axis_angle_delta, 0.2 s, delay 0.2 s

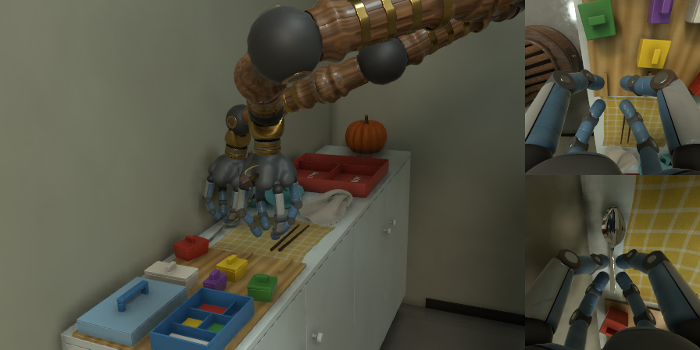R 837 13 815, 24 -1 -97, -69 70 -17, 23, tips 0 -21 179, 21 0 178, 0 21 178, -21 0 178. L 597 219 888, 0 0 -100, 70 71 0, 39, tips 0 30 179, 30 0 178, 0 -29 179, -30 0 179. Base. Camera 59 1326 1391, 43 -86 -29, -90 -44 -4

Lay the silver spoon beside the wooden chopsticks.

right position: 0.2 -0.1 -0.4; rotation: 0.59 -0.72 -0.37 0.5; gripper: 2.3; thumb: 0.0 0.0 0.0; index: 0.0 0.0 0.0; middle: 0.0 0.0 0.0; ring: 0.0 0.0 0.0
left position: -0.1 0.3 0.0; rotation: 0.69 0.71 -0.13 0.2; gripper: 4.0; thumb: 0.0 0.0 0.0; index: 0.0 0.1 0.0; middle: 0.0 -0.1 0.0; ring: 0.0 0.0 0.0
base: 0.0 0.0 0.0
